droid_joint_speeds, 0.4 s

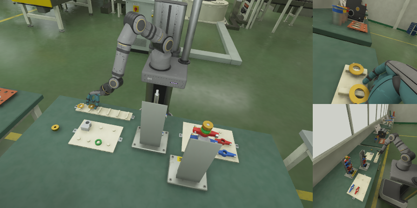R joints 36 50 2 111 62 -36 16, 411 -336 20, 44 -18 -88, -34 -94 2, 29, tips 13 11 104, 13 68 105, 6 37 62. Torso joints 536. Base. Camera 1080 92 721, -75 -6 -66, -17 98 10

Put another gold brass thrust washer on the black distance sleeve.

[0.00, 0.00, 0.00, 0.00, 0.00, 0.00, 0.00, 0.77, 0.000, 0.019, 0.000, 0.000, -0.019, 0.000, 0.000, 0.000, 0.000, 0.000, 0.000, 0.000, 0.000]
